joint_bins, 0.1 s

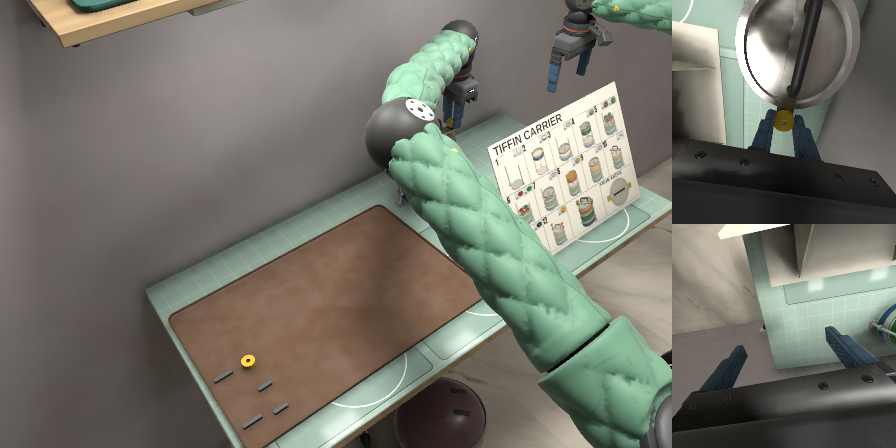R joints 112 69 -99 100 -81 100 -148, 732 -519 241, 0 0 -100, 1 100 0, 110. L joints 111 -2 -110 66 -63 80 144, 854 -240 190, 1 0 -100, 99 -14 1, 25. Torso joints 540. Base. Camera 65 690 946, 61 -42 -67, -62 -78 -8

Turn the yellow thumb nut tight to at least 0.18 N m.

128 128 128 128 128 128 128 255 125 129 133 128 124 131 87 0 128 128 128 128
